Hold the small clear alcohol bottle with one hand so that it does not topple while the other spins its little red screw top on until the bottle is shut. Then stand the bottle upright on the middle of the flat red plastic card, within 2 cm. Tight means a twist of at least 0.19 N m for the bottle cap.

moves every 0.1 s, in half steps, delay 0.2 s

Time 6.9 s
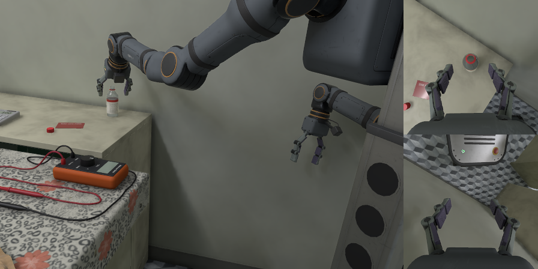C519 R595608501481597484410477464085e641554437 L426570538474579555591500542078e493527443

R433534455472520527500 L499508506500500500460
R434530459472522527500 L502502502500500500460
R436526463472522525500 L502496500502500500460
R437522466470524524500 L502496498500500500467
R438518472469524522500 L502496498500500500500
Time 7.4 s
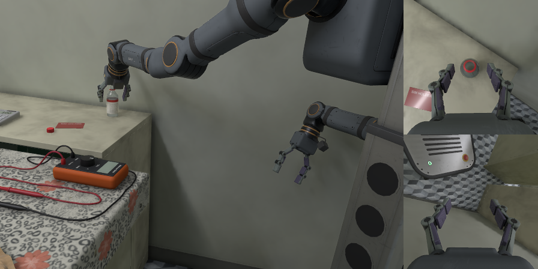C519 R579617491458585468414452485085e638554436 L425575542474579555591500542067e493522449

R439516476471524521500
R442514480471526519500
R442512484471526517500
R445510489470528515500 L504488497
R446510493470526515500 L504478497
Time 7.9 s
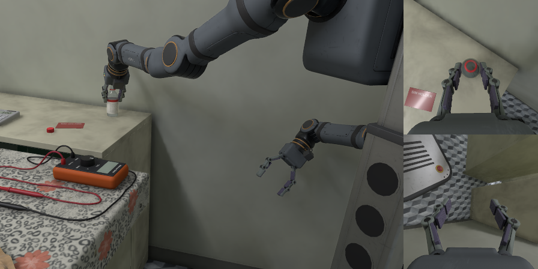C519 R565622484438568460423438513085e635554439 L425575542474579556591500542040e493522448

R453508498472524513500 L502464498
R459506499475522510500 L502454500
R470504501481518507500 L502454500
R480502502487512504500 L504458499
R492500501494506503500 L504472497
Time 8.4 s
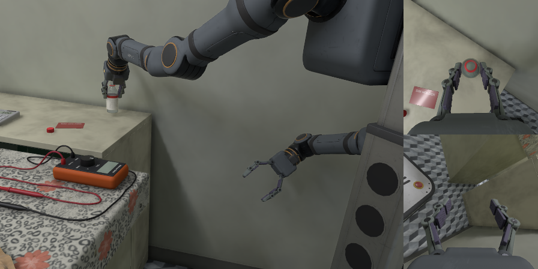C519 R553624483424551460435437542085e631555444 L425570541474579556590500543040e493523448

R498498500
hold
hold
hold
hold
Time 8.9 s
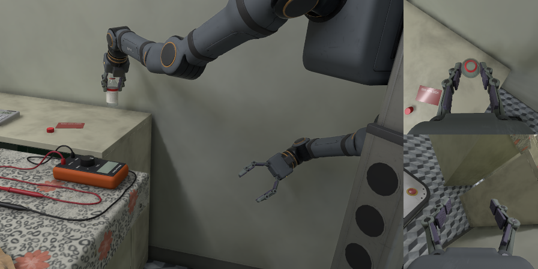C519 R550625483421547461439438549085e630555445 L425565541474579556591500543040e492523447

R504498499
hold
hold
hold
R496498501496502501500 L511492496
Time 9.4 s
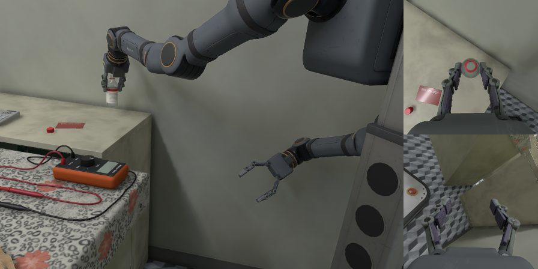C519 R550625483421547461439438549085e630555445 L425565541474579556591500543040e492523447

R491500504492506503500 L525486490502502500500
R479500510487510504500 L547480481502504498500
R472502513483516505500 L566478472503506495500
R463502521477520506500 L587480462503506495500
R459504523472524505500 L599488454503508493500
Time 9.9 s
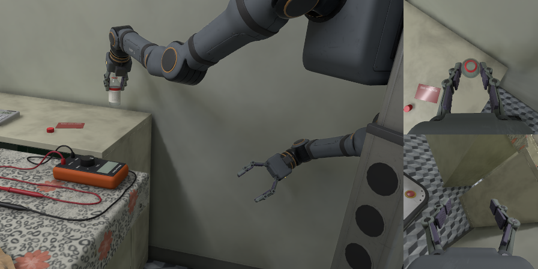C519 R548625484419545462441439554085e629555446 L428564540475579556591499542040e493527444

R458504528470526505500 L609502448503510493500
R461504529470526503500 L608518444503512491500
R463506531468528504500 L606536443505510491500
R465506533468528502500 L599548442505510491500
R469508532467528500500 L596558444505510491500
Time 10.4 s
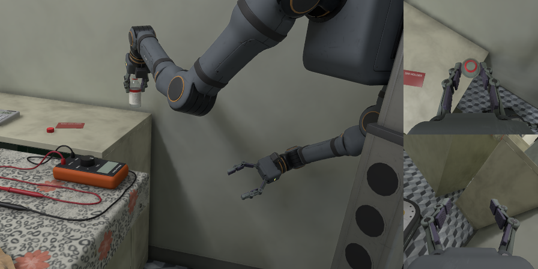C519 R539626489411533469455451575085e624555455 L450562530481578560593495536040e500541428

R473508533469526499500 L592566445505510493500
R477510532469526499500 L588574446505510493500
R481510532469526497500 L584580446505510493500
R485510529473524497500 L580582449503510491500
R488510524477520496500 L578584450505510491500
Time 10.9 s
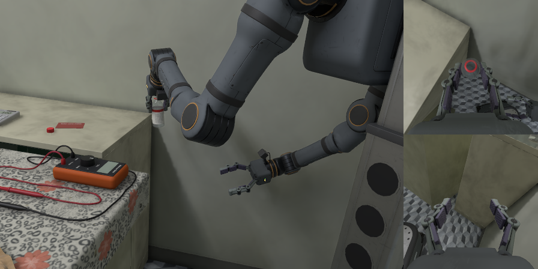C519 R532628497405526481473472592085e619553464 L471576517490576564595488530040e509550409

R493508519483514497500 L577586452505510493500
R496504513487510498500 L575588454505510493500
L574590456505510493500
L574592458505510493500
L575592462505508495500
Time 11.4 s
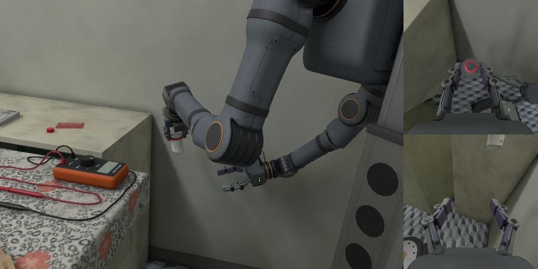C519 R529631502404526490487490599085e616552470 L488596506499574567596482522040e522553394

L580588468505508495500
L583580475505508495500
L586568483503508495500
L586552495503508495500
L584538503501506496500
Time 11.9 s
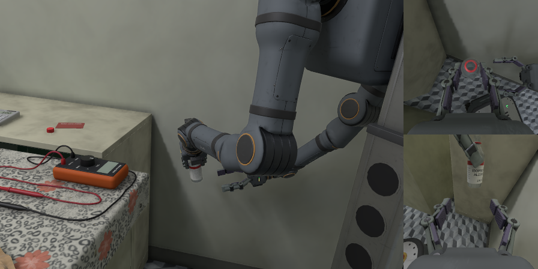C519 R529631502404526490488491599085e615552470 L506617499507571570596477514040e536554389

L573520511
R502498500500500500485 L559510512500502498500
L541502511
L528500507
hold
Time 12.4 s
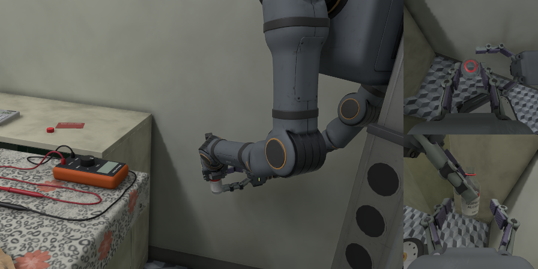C519 R529631502404526490488491599085e615552470 L523625499511570570596475510040e550554392

hold
hold
R500498498500500500460
R500498498500500500460
hold
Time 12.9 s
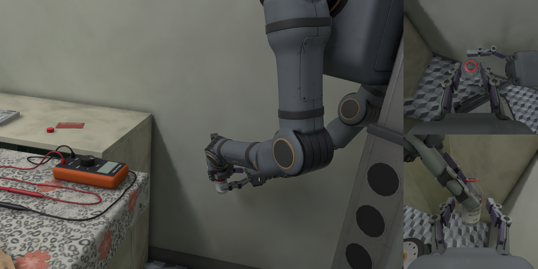C519 R529631502404526490488491599070e615552470 L526626500512570570596474510040e553554393

hold
L502496500502500500500
R502498498
hold
hold
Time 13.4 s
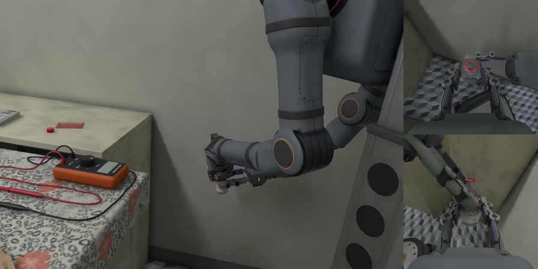C519 R529631503404526491488491599039e615552470 L526626500511570570596474510040e553554393

hold
hold
L500498500502500500518
hold
hold
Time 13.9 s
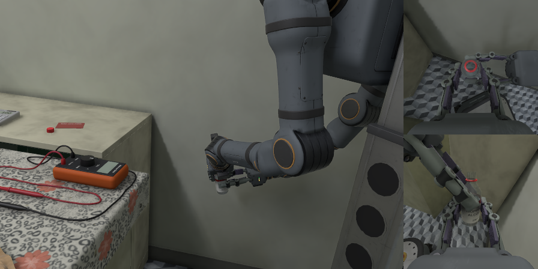C519 R529631503404526491488491599039e616552470 L526626500511570570596474510040e553553393

L502498498500500500500
hold
L502498500
L501494496
L500488490
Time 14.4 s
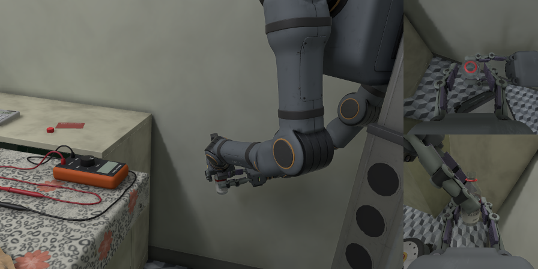C519 R529631502404526490488491599039e615551470 L526625500511570571596474510058e553553393

L498476476
L493462463
L487448450
L478434443498498500500
L464424447496494501500
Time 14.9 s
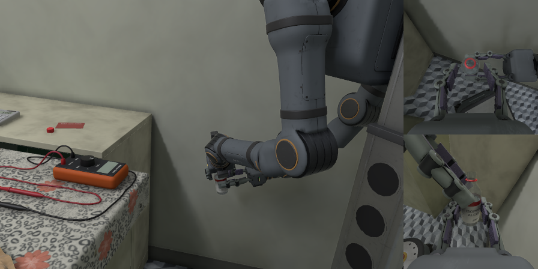C519 R529631502404526490488491599039e615551470 L526622497511570571596474510058e553552389

L446420457494490503500
L428420472493488505500
L412424485493486505500
L397428494491484506500
L390432499491482506500
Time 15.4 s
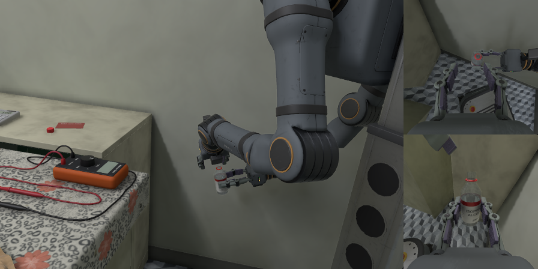C519 R529631502404526490488491599039e615551470 L516606486507572569596476516058e545548374

L385436502491482506482
L383440503491482506500
L381446503491482506500
L380450501491482506500
L378454501493480507500
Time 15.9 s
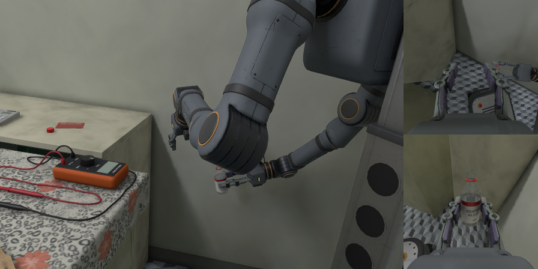C519 R529631502404526490488491599039e615551470 L492591486496577563594481529057e513542371

L378456501493480507500
L378462499493482507500
L378466499493482505500
L376470498493482505500
L376472498493482505500
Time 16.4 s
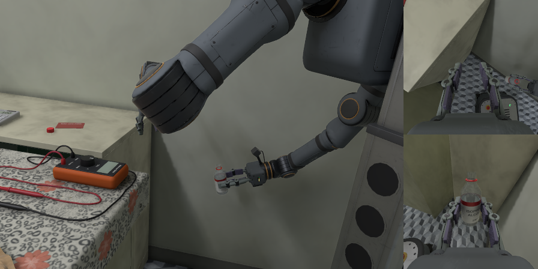C519 R529631502404526490488491599039e615552470 L464581486485581557589487543040e490527375

L375476496493482507500
L375480496495482507500
L375486496495482507500
L373490494495482507500
L375496496495480507500
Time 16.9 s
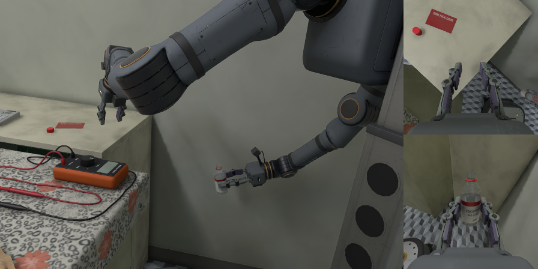C519 R529631502404526490488491599039e615552470 L435575486475583550583492556040e483525383

L376504498495480507500
L386510500495482505500
L401516501495484505500
L423518501497488505500
L450518503497492505500
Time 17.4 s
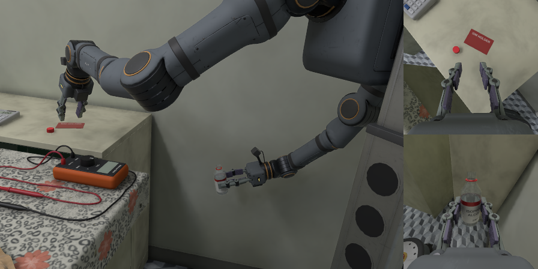C519 R529631502404526491488491599039e615552470 L405575485465584542574497567040e481528401

L474512503
L491506504499498504500
hold
L504498499
hold
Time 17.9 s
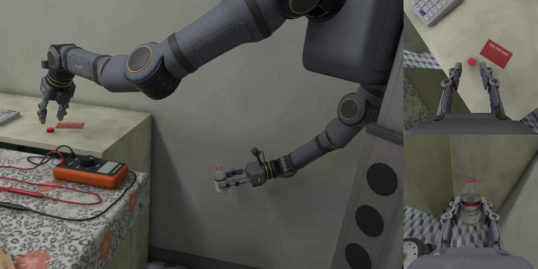C519 R529631502404526490488491599039e616552470 L393579486462584538570499571040e480526414

hold
hold
hold
hold
L504496501
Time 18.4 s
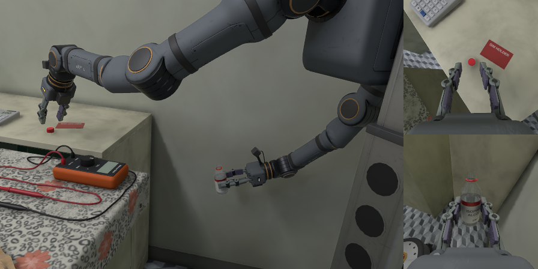C519 R529631502404526490488491599039e616552470 L393579486461584538570500572040e480526413

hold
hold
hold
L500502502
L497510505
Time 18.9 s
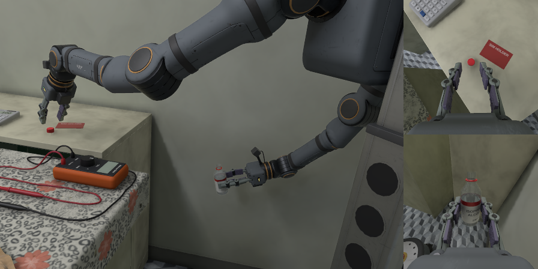C519 R529631502404526490488491599039e616552470 L393579486461584538570500572040e480526414

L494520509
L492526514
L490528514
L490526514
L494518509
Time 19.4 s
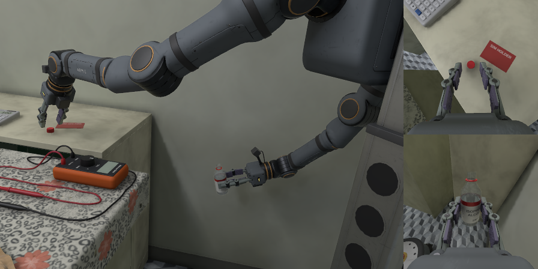C519 R529631502404526490488491599039e616552470 L392583488461584538570500572040e480526418

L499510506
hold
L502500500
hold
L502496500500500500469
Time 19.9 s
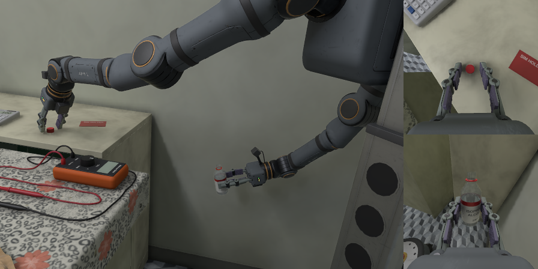C519 R529631502404526490488491599039e616552470 L390587490461584538570500572040e480523425

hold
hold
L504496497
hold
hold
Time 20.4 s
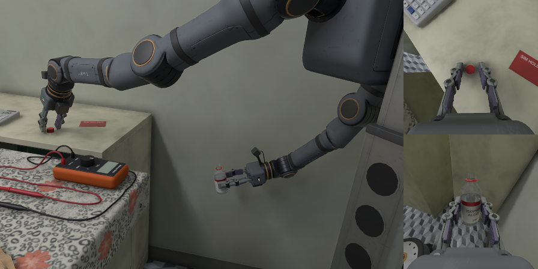C519 R529631502404526490488491599039e616552470 L390587490461584538570500572029e480523425

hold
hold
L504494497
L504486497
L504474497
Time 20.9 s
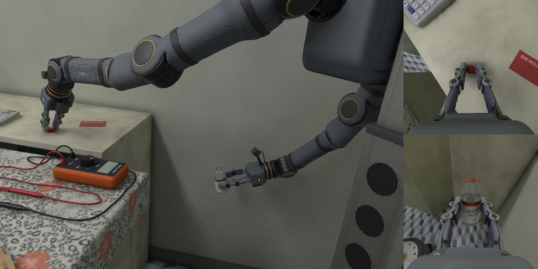C519 R529631502404526490488491599039e616552470 L390587490461584538570500572020e480523425

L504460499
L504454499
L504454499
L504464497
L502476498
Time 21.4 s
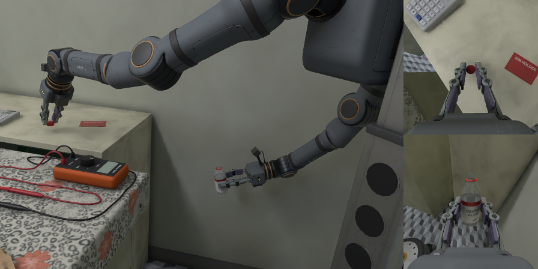C519 R529631502404526490488491599039e616552470 L390581490461584538570500572020e480524423

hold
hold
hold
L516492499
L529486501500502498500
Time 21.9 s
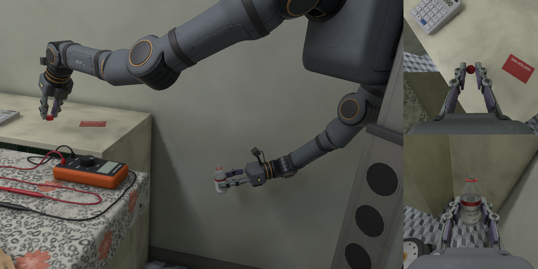C519 R529631502404526490488491599039e616552470 L390577490461584538570500572020e479523421

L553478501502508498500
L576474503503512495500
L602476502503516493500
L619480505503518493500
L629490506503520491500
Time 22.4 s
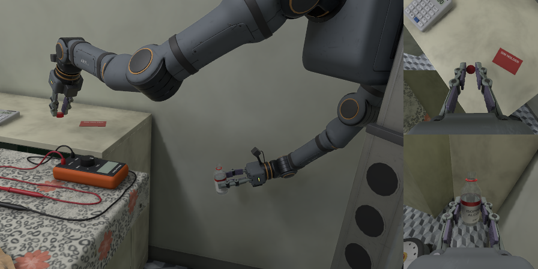C519 R529631502404526490488491599039e616552470 L400574490464584541573498569020e480527414

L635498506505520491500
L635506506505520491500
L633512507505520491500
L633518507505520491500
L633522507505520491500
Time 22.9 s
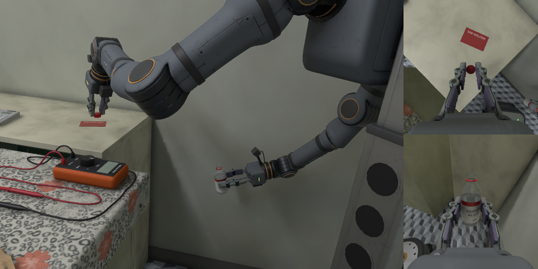C519 R529631502404526490488491599039e615552470 L429573492474584547582493557020e484530396

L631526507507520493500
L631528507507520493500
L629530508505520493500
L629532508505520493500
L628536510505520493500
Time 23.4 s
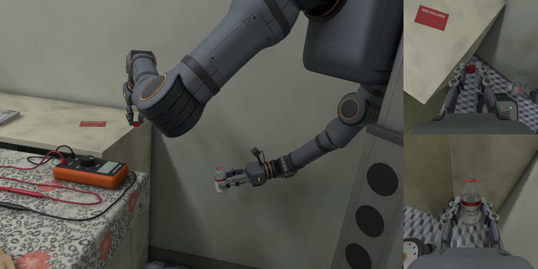C519 R529631502404526490488491599039e615552470 L458579494485583554589487544020e491535386

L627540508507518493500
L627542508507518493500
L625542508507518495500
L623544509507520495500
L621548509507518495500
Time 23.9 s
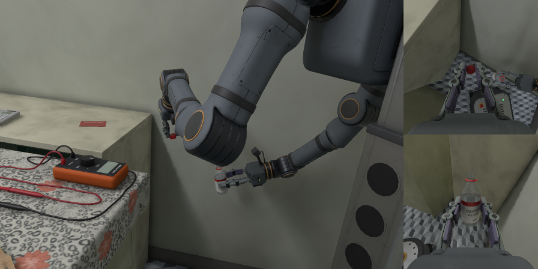C519 R529631502404526490488491599039e615552470 L487588496498581559593481530020e511547385

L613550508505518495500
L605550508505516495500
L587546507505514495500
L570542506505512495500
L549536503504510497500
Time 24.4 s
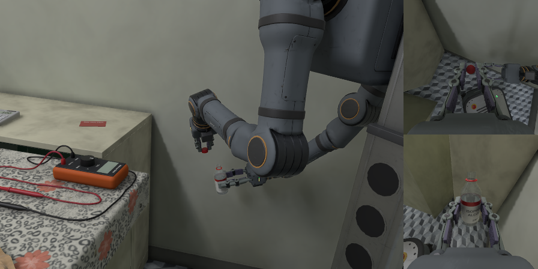C519 R529631502404526490488491599039e615551470 L513599498509578562596476516020e540554389

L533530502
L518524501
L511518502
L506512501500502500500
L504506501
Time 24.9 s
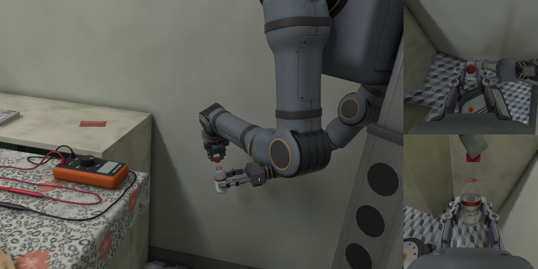C519 R529631502404526490488491599039e615551470 L522607499513576563596475511020e551553391

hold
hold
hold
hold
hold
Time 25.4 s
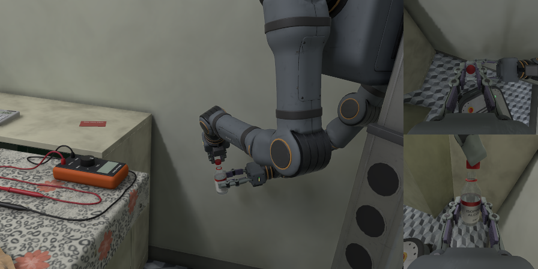C519 R529631502404526490488491599039e615551470 L522609499514576563596474510020e551554392

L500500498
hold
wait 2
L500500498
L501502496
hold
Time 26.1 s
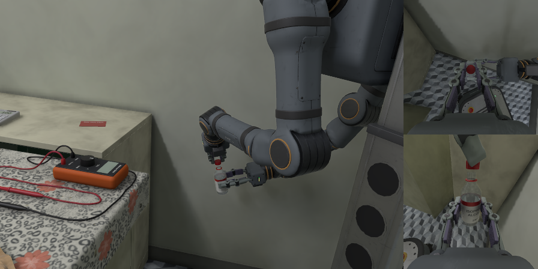C519 R529631502404526490488491599039e615551470 L522609499514576563596474510020e551554392

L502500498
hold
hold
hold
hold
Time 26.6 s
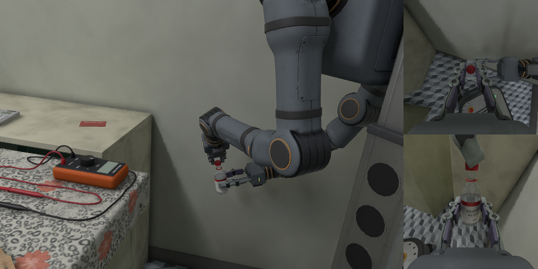C519 R529631502404526490488491599039e615551470 L522609499514576563596475510020e551553391

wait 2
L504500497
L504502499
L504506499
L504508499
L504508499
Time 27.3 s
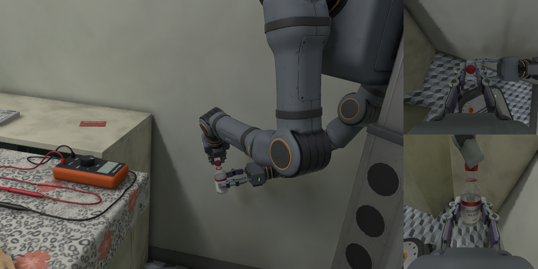C519 R529631502404526490488491599039e615551470 L522610499514576563596474510020e551553391

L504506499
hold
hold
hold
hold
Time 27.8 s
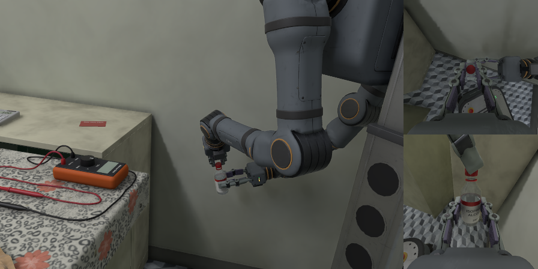C519 R529631502404526490488491599039e615551470 L523611499514576563596475510020e552553392

L502500500500500500512
hold
hold
hold
hold
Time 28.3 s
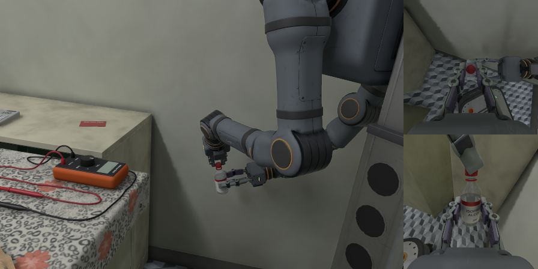C519 R529631502404526490488491599039e615551470 L523612499514576563596474510025e552553392

hold
L500498500492502499500
L500498500477506498500
L500500502465508496500
L502500502457510496500
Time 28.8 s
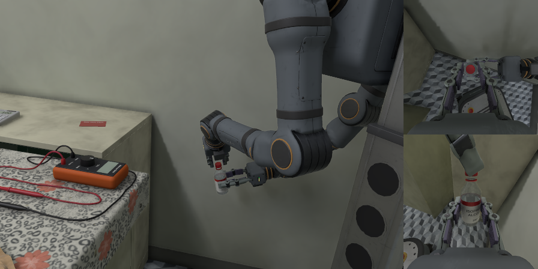C519 R529631502404526490488491599039e615551470 L523612499514577562596474510032e552554392

L502500502455512496500
L502500502455512496500
L500500502457512496500
L500500502457512496500
L500498502460496493500
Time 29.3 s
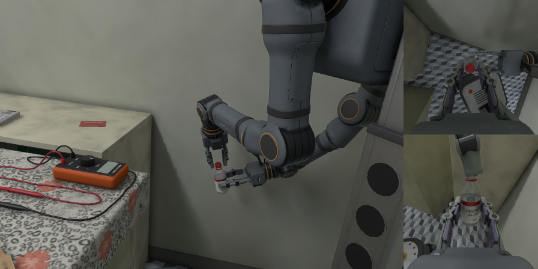C519 R529631502404526490488491599039e615552470 L523612500521592535596474510032e548555408

L502498500468466491500
L502498498474432490500
L502498498476404488500
L500498498473390486500
L500498500471382487500
